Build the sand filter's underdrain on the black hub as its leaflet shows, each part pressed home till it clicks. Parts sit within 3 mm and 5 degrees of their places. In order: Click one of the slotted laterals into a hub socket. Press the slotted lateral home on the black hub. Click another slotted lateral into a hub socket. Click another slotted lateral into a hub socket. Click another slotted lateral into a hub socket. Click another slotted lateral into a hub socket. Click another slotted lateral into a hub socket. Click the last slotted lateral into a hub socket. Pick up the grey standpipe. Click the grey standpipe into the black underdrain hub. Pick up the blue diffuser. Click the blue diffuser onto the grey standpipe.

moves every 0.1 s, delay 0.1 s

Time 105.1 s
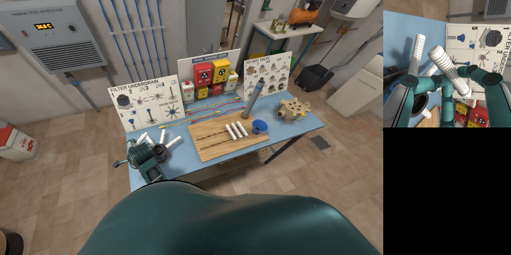C555 R435656330469558576531431565010t500494645i524514653m493504648e490647253 E474555

R484533462485504507500
R490538465485504505500
R497539470486504504500
R504537476488504503500
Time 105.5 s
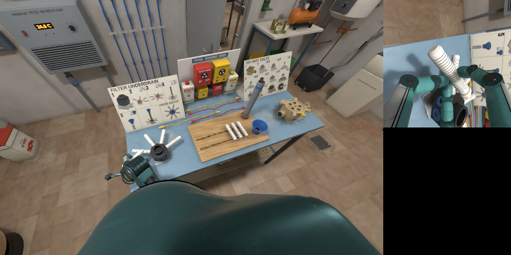C555 R428671314468570564541449576010t500494645i524514653m493504648e494648246 E474555

R510529487492503502500
R513520496495502501500t500510493i462478474m522487481
R510510501t500506496i467481479m518490486
R506503503
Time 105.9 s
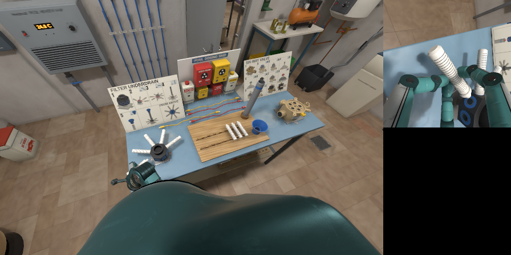C555 R432682309469576557545459579011t500494645i524514653m493504648e499648241 E474555

R503500503
R502500503
hold
R501500501
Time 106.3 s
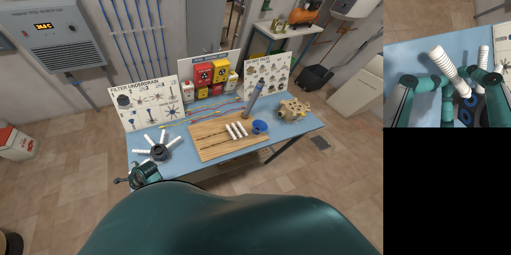C555 R434683310469576557545459579011t500494645i524514653m493504648e499648240 E474555

hold
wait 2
R503500502500502499500
R505500504500503499500
R505499504
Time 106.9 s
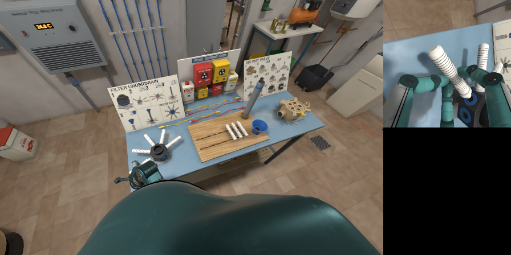C555 R435683311471576558546458578011t500494645i524514653m493504648e499648240 E474555

R503500503501501500500
R504500503
R505500504
R507500506
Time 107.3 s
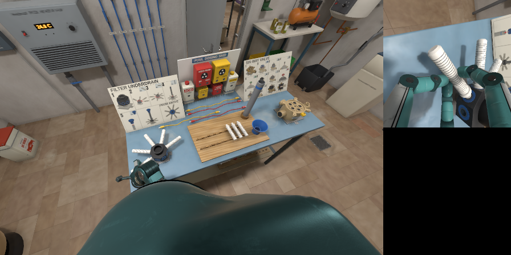C555 R437683312471576559547458577011t500494645i524514653m493504648e499648240 E474555

R508500507
R508500507
R508500507
R507500507
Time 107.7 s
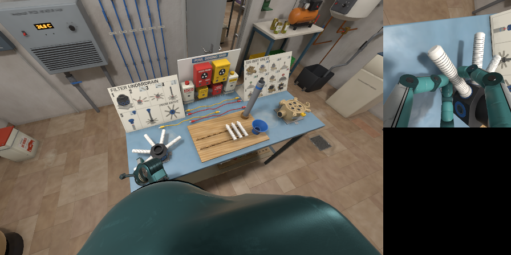C555 R440683315471576558547458578011t500494645i524514653m493504648e498648241 E474555

R509499508t500510494i463479475m521488482
R510499509t500513491i460477471m524486478
R511499511t500515489i457475466m527485474
R511499510
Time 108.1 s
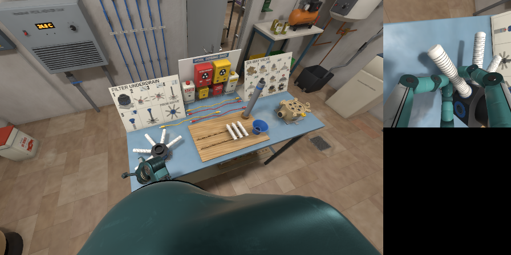C555 R441683316470576558546459579010t500494645i524514653m494504648e499648242 E474555

R510499509501503499500t500514490m526485475
R506499506
R503499503
R500499500i457475467
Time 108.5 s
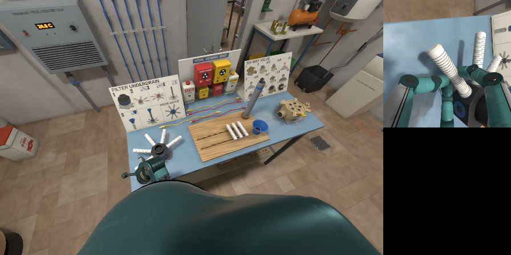C555 R441683316471576558546458578010t500495644i524514653m494504648e499648242 E474555

R497499497
R496499497
R497499497
R497499497
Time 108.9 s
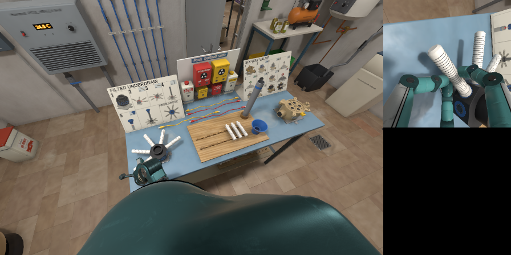C555 R439683314472576559547457577010t500495644i524514653m494504648e498648240 E474555

hold
Rm526485475
R498499498t500505496i465480478m517490485
R499499500t500489504i485491493m497502499
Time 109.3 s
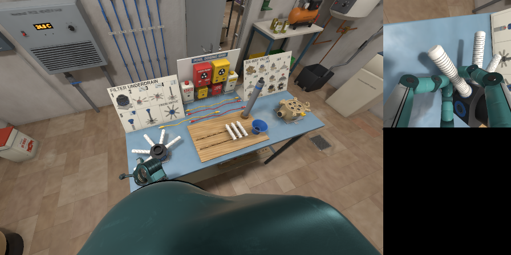C555 R439683314472576559547457577010t500495645i524514653m494504648e498648240 E474555

R499499500t500477507i500500499m482510504
R500498501t500475508i503501500m479512505
Rt500479506i504502500m481511505
R500500501t500492502m492505502
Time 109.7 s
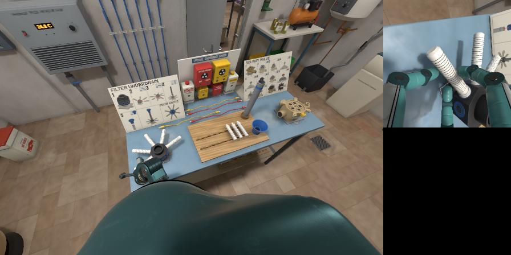C555 R439682315472576559547458577039t500472652i525515653m477513652e498648241 E474555

Rt500499500i501500500m499501500
Rt500503499
R500498499
R503491494
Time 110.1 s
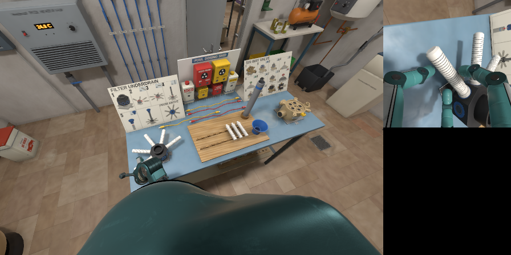C555 R439682315472576559547458577045t500469653i527515653m473516652e498648241 E474555

R508482488
R518475488502504497500
R529471492505508493500
R537473499507511491500
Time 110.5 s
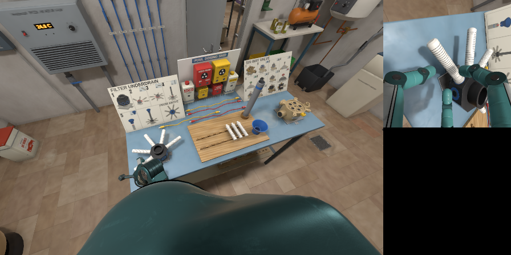C555 R445674311476575561549455575045t500469652i527515653m473515652e500648238 E474555

R542478506508512489500
R546485514508511488500
R548492519508509487500
R548500522507506486500
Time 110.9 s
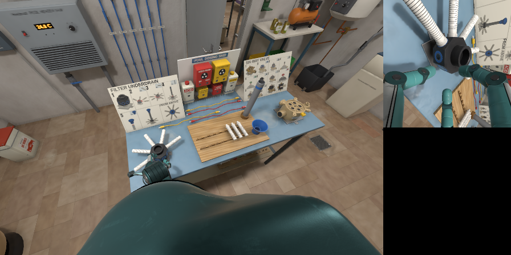C555 R463666315497570571551439561045t500469652i527515653m473515652e502647235 E474555

R548507523505502485500
R548512522503499485500
R549515519501497485500
R551515514499496485500
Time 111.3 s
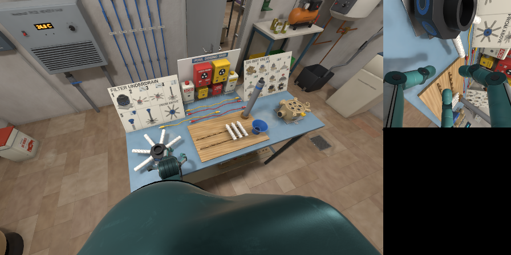C555 R486669325513564576536426556045t500469652i527515653m473515652e499647233 E474555

R552514510498495484500
R553511504497494484500
R553508498496494484500
R553505492494494483500
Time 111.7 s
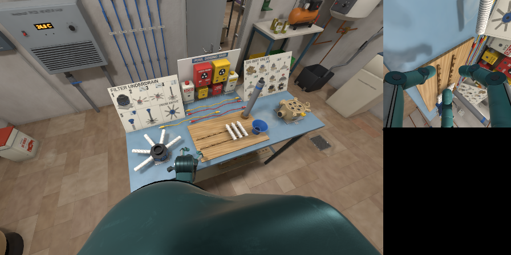C555 R506673327520563575517422561045t500469652i527515653m473515652e497647233 E474555

R553501487493495483500
R551498484492495483500
R549496481491496483500
R547494480490496483500
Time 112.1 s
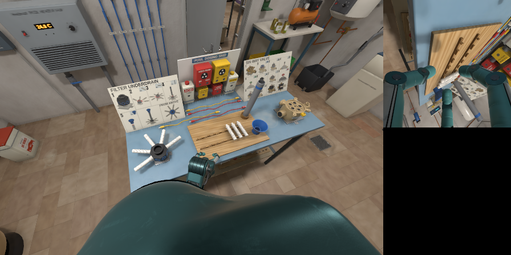C555 R528673321529565571494428569045t500469652i527515653m473515652e494647233 E474555

R545492480489497484500
R543491480488498484500
R541491478487498485500
R538491476486499487500
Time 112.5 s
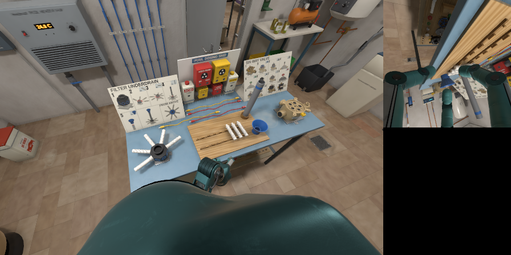C555 R546670312540568562476443578045t500469652i527515653m473515652e493647235 E474555

R534492474486500489500
R527494475488501492500
R519496478491502494500
R510498487495502497500
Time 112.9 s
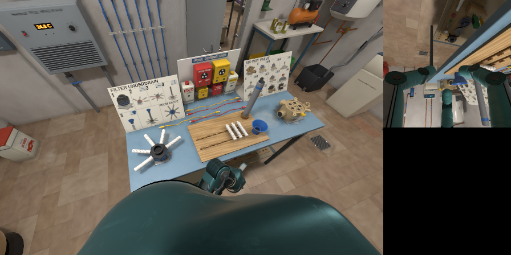C555 R559667301549572549469461587045t500469652i527515653m473515652e493648238 E474555

hold
R500500500499500499500
hold
hold
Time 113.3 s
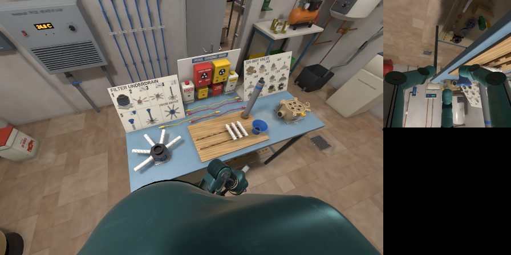C555 R561667299552572546469465588045t500469652i527515653m473515652e493648238 E474555

hold
B500500504
B500500511
B500500520
B500500528
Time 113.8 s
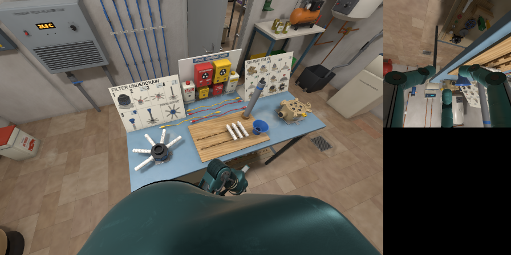C555 R561667299552572546469465588045t500469652i527515653m473515652e493648238 E474555

B500500536
B500500543
B500500550
B500500556
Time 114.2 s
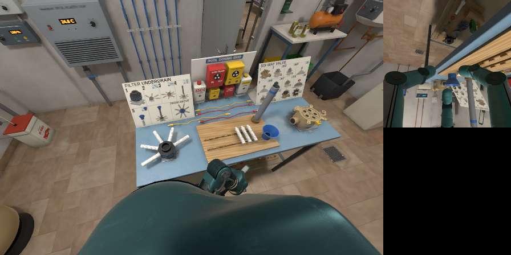C555 R561667299552572546469465588045t500469652i527515653m473515652e493648238 E474555

R499500501 B500500562
B500500568
B500500573
B500500577
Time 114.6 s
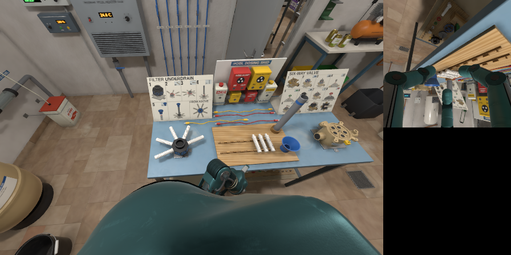C555 R561667299552572546469465588045t500469652i527515653m473515652e493648238 E474555

B500500580
B500500583
B500500585
B500500587
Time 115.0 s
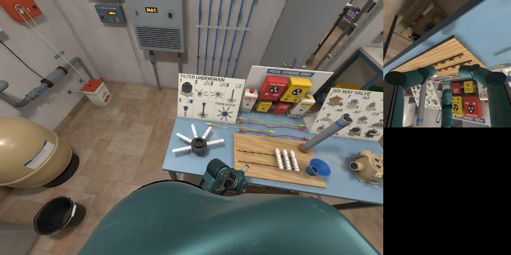C555 R561667299552572546469465589045t500469652i527515653m473515652e493648238 E474555

B500500587
B500500586
B500500585
B500500583
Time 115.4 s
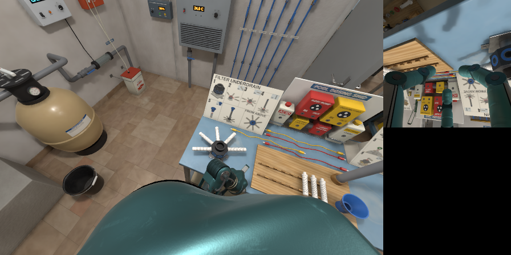C555 R561667299552572546469465589045t500469652i527515653m473515652e493648238 E474555

B500500581
B500500577
B500500573
B500500568
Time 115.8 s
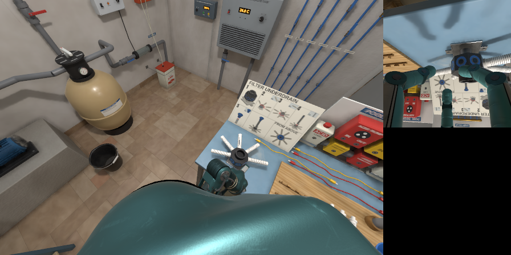C555 R561667299552572546469465589045t500469652i527515653m473515652e493648238 E474555

B500500563
B500500556
B500500549
B500500542
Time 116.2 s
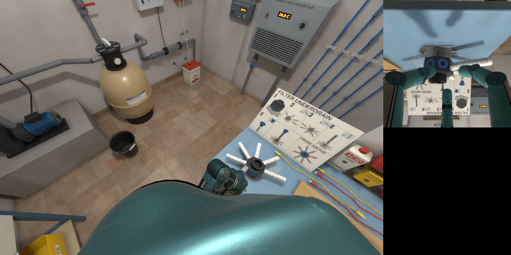C555 R561667299552572546469465589045t500469652i527515653m473515652e493648238 E474555

R501500500 B500500535
B500500528
B500500520
R500500499 B500500511
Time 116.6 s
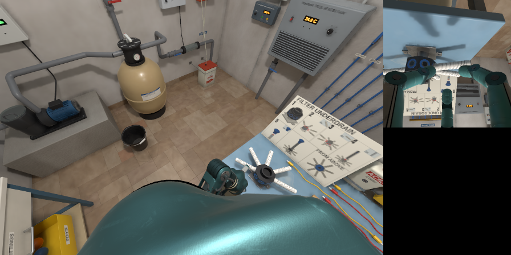C555 R561667299552572546469465588045t500469652i527515653m473515652e493648238 E474555

B498500503
B491500500
B481500499
B468500499
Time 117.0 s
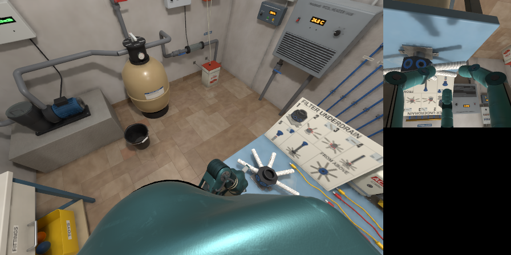C555 R561667298552572546469465589045t500469652i527515653m473515652e494648235 E474555

B457500499
B448500500
B441500500
R501500499 B436500499
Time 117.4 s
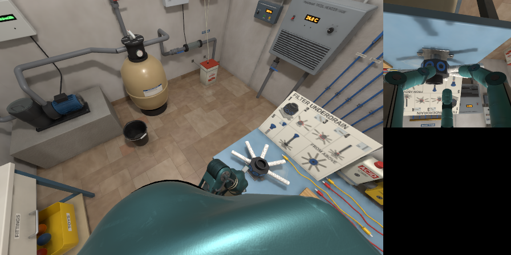C555 R561667299552572546469465589045t500469652i527515653m473515652e494648235 E474555

B432500499
B431500499
B433500499
B437500499
